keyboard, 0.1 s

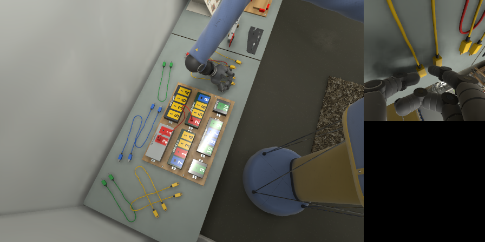R 228 1128 616, 65 76 7, 44 -44 78, 0, tips 0 -20 166, 15 16 178, -15 -26 118. Base. Camera 2005, -5 95 32, 100 5 0

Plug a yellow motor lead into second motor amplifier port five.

-
